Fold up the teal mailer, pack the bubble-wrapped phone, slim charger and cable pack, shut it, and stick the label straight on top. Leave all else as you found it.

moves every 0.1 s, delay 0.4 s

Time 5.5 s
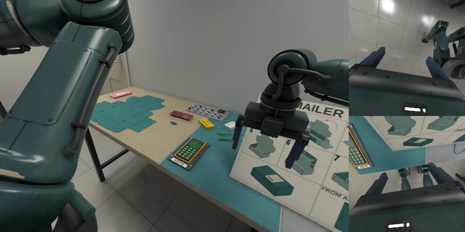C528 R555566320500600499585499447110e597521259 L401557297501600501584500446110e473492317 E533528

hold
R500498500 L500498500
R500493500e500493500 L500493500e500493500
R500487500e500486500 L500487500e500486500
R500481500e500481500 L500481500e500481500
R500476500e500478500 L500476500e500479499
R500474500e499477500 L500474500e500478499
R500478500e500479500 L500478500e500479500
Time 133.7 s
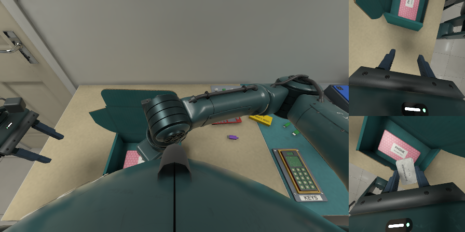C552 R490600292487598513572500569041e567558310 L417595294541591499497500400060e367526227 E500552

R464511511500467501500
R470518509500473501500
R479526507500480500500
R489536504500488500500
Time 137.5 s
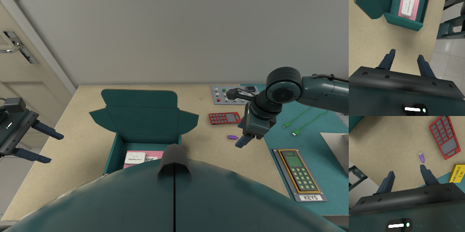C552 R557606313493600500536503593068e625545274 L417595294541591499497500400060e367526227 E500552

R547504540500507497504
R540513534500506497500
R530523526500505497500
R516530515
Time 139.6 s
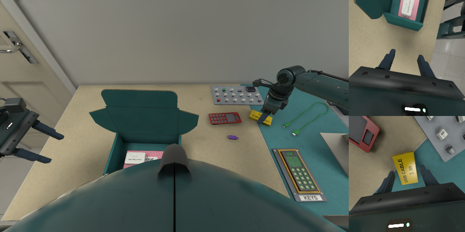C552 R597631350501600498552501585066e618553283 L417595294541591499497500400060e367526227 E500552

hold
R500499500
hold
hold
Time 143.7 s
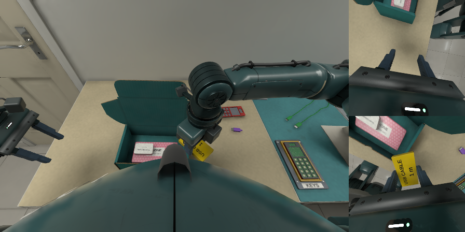C552 R516595297501600499571500570049e590545307 L417595294541591499497500400060e367526227 E500552

hold
hold
hold
hold
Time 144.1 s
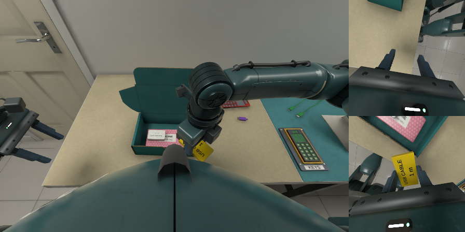C552 R516595297501600499571500570049e590546307 L417595294542591499497501400060e368526228 E500552

hold
hold
R497502508
R493505517500501500500
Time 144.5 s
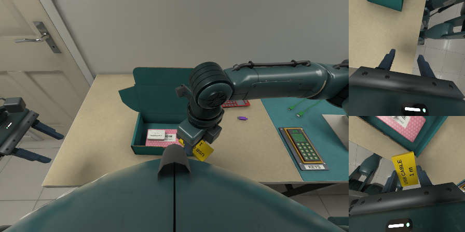C552 R516595297501600499571500570049e590545307 L417595294541591499497500400060e367526227 E500552

R489509527500502500500
R487510533500502500500
R489508529500502500500
R492506521
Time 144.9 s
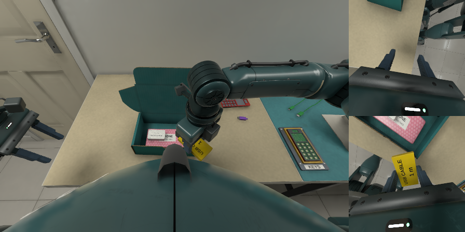C552 R515596299501600499571500570049e589546307 L417595294541591499497500400060e367526227 E500552

R496503511
R498501503
hold
hold
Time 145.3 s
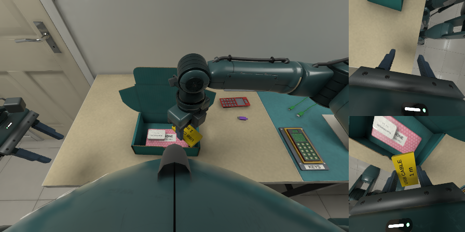C552 R510599311501600498574500568049e585547308 L417595294541591499497500400060e367526227 E500552

hold
hold
R501500500
R501500501
hold
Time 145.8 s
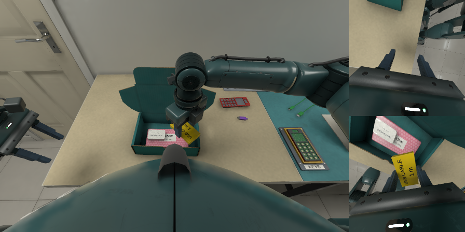C552 R509600313501600499574500568049e584548309 L417595294541591499497500400060e367526227 E500552

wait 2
R498502503500493500500
R497504507500484500500
R495507511500475500500
R493509514500469500500
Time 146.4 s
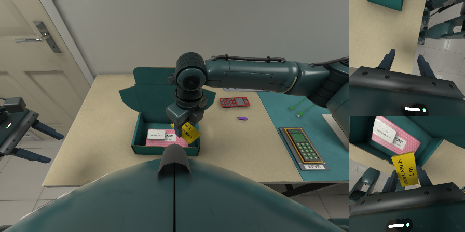C552 R509600313501600499574500568049e584548309 L417595294541591499497500400060e367526227 E500552

R492510515499466501500
R492511514499466501500
R494518512500472500500e492502502
R496526509501480500500
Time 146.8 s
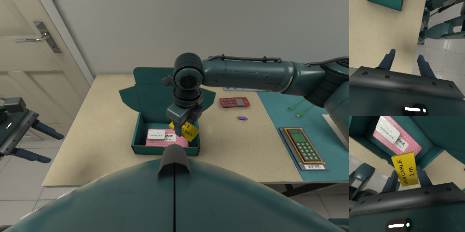C552 R508602316501600499557500582049e582548309 L417595294541591499497500400060e367526227 E500552

R498536505501489500500
R499542502500496500500
R500537500500499500500
R500527500500500500513
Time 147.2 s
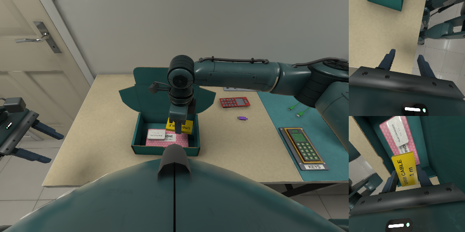C552 R505608322501600498512502599049e578549310 L417595294541591499497500400060e367526227 E500552

R500514500
hold
hold
hold
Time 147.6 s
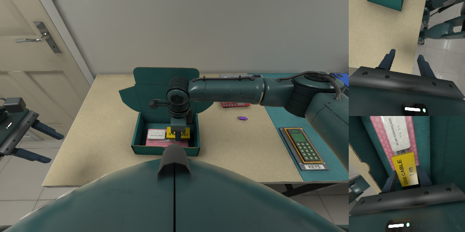C552 R504624323502600498502502600049e576556309 L417595294541591499497500400060e367526227 E500552

hold
R500487500 L506497510500500496500
R500473500 L514494521499500491500
R502459500500500501500e508478504 L521491533498500487500
R506451500500500503500e515475502 L526489542498499484497
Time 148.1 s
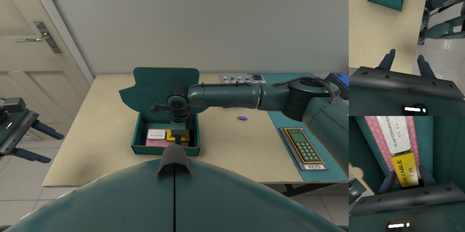C552 R504628323502600498502502600062e576558308 L417595294541591499497500400060e367526227 E500552

R520458499500500509500e538482491 L528487546498499482497
R536472499500500515497 L528486547499500481500
R547480499501500519500 L529486546499500481500
R551483498501501521497 L528487546498499482500
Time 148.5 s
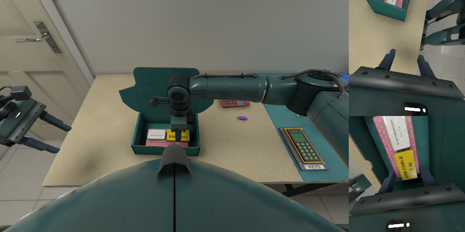C552 R504617323501600498502501600062e578553310 L423592302552586498497499400060e366532235 E500552

R552484497501501522500 L527486546498499482500
R553484498500500522500 L525486544499499482500
R552484500500500521500 L520489536499499485500
R549484503501501521500 L515493526499499490500
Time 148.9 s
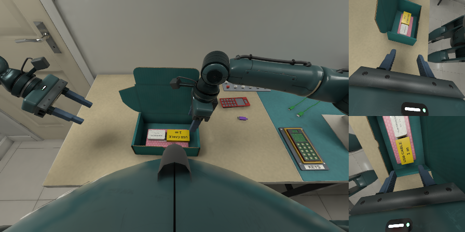C552 R518603323480598499502501600059e600548300 L435587323573568496496497400057e369545255 E500552

R540485510500501520500 L508496513500499495500
R529487520500501520500 L502499504
R516490532500500519500 L499501501500500500500
R506493542499500518500e489512522
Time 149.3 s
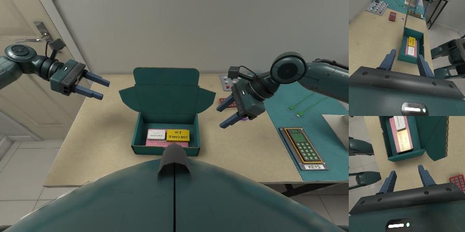C552 R541595323449586500503502600059e625547273 L445581341588547494496495400057e378555272 E500552

R496495550498500517500e480516536 Le498495499
R491496554499501516500e473520542
R490498545499501513500e473517536
R492499532499501509500
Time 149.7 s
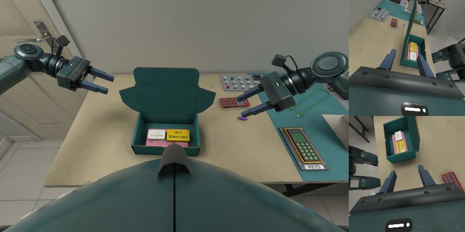C552 R554590332426567501504503600059e630547264 L447580345590543495496495400057e380556275 E500552

R496499517500501505500
hold
R500500500500500500500
hold
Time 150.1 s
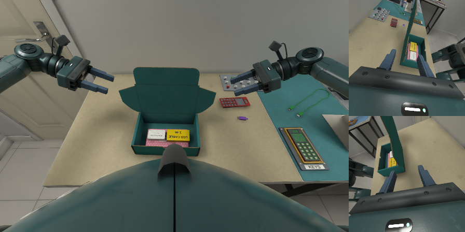C552 R551588353412547500503506600059e619555280 L447580345590543495496495400057e380555275 E500552

hold
hold
hold
L510506499500500500497
